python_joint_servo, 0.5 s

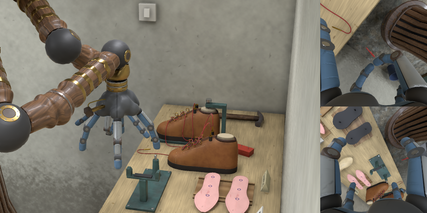R joints 73 61 -103 133 60 -101 -29, 467 -260 1074, 0 0 -100, 0 100 0, 195, tips 0 -110 179, 109 0 179, 0 109 179, -109 0 179. L joints -62 69 133 119 -53 -68 3, 408 245 871, -9 2 -100, -26 -97 0, 3, tips 0 11 163, 145 0 158, 0 -12 163, -144 0 159. Torso joints 546. Base. Camera 549 -1653 1790, 3 92 -39, 100 -3 -1
right.servo_j([1.267, 1.069, -1.795, 2.327, 1.054, -1.761, -0.503])
right.gripper.move(0.195)
right.move_thumb(0.000, -0.110, 0.179)
right.move_index(0.109, 0.000, 0.179)
right.move_middle(0.000, 0.109, 0.179)
right.move_ring(-0.109, 0.000, 0.179)
left.servo_j([-1.086, 1.208, 2.322, 2.075, -0.932, -1.179, 0.055])
left.gripper.move(0.003)
left.move_thumb(0.000, 0.011, 0.163)
left.move_index(0.145, 0.000, 0.158)
left.move_middle(0.000, -0.012, 0.163)
left.move_ring(-0.144, 0.000, 0.159)
torso.move(0.546)
base.move(0.000, 0.000, 0.000)

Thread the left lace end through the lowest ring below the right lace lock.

left.servo_j([-1.115, 1.177, 2.365, 2.116, -0.538, -1.207, -0.103])
left.gripper.move(0.004)
left.move_index(0.147, 0.000, 0.157)
left.move_ring(-0.146, 0.000, 0.157)
